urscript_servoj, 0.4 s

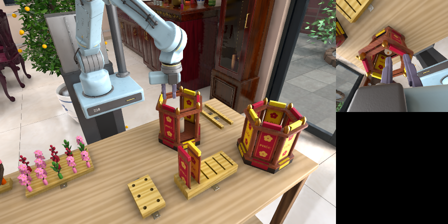R joints -4 32 24 96 -35 63 41, 557 176 255, 4 -2 -100, -41 -91 0, 23. Torso joints 525. Camera 1103 -141 615, -72 39 -57, 50 87 -4
servoj([-0.0684, 0.5602, 0.4110, 1.6747, -0.6054, 1.1040, 0.7223])
rq_move(174)
set_torso([0.525])

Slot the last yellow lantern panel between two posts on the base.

servoj([-0.0272, 0.7847, 0.4390, 1.2776, -0.7270, 1.3415, 0.3270])
